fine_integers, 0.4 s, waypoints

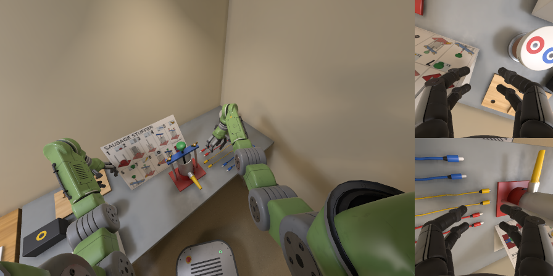R 620 -156 142, -15 32 -93, -42 84 36, 59, tips 18 -38 147, 18 37 147, -18 38 147, -18 -38 147. L 510 423 164, 3 -9 -100, -72 69 -8, 50, tips 18 33 147, 18 -33 146, -18 -33 146, -18 33 147. Base. Camera 113 -14 821, 65 -12 -75, -18 -98 0
62031,-15614,14156,6920,-29376,-5451,5895,1816,-3751,14685,1842,3744,14686,-1842,3781,14655,-1842,-3783,14702,51014,42330,16436,12194,-28838,1432,5017,1822,3306,14657,1842,-3311,14646,-1842,-3299,14621,-1842,3341,14672,0,0,0

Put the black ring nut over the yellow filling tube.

62022,-15638,14165,6906,-29259,-5363,5933,1819,-3727,14651,1842,3719,14686,-1842,3749,14653,-1842,-3761,14695,49451,54291,13627,18502,-25355,-67,5065,1797,3342,14655,1842,-3362,14649,-1842,-3307,14615,-1842,3366,14674,29,107,-7
